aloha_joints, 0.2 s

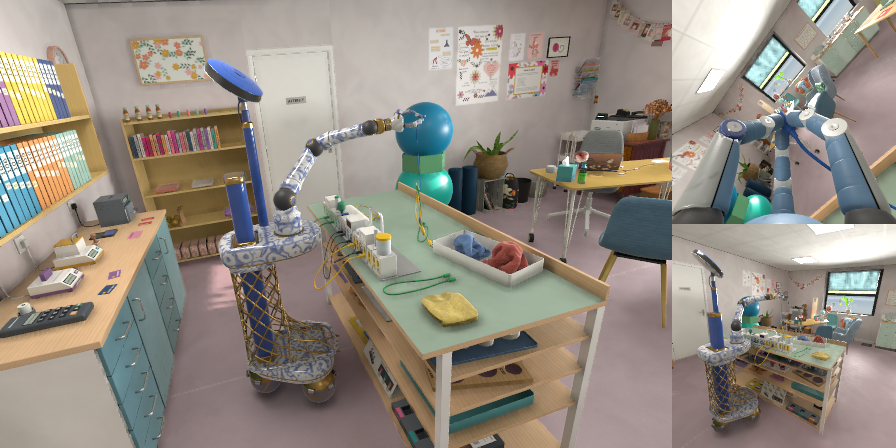R joints -47 52 -98 81 -48 -32 -84, 767 -56 1468, 98 -16 8, 5 -19 -98, 9, tips 0 -9 145, 12 5 146, -14 5 146. Torso joints 584. Base. Camera -64 -1747 1660, 20 91 -36, 97 -24 -8
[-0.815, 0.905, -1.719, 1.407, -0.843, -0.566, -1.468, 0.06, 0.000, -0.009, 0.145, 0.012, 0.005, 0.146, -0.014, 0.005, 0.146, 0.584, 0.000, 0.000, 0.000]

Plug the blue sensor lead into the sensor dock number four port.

[-0.795, 0.893, -1.750, 1.365, -0.804, -0.594, -1.497, 0.00, 0.000, -0.008, 0.143, 0.004, 0.003, 0.142, -0.006, 0.003, 0.142, 0.584, 0.000, 0.000, 0.000]
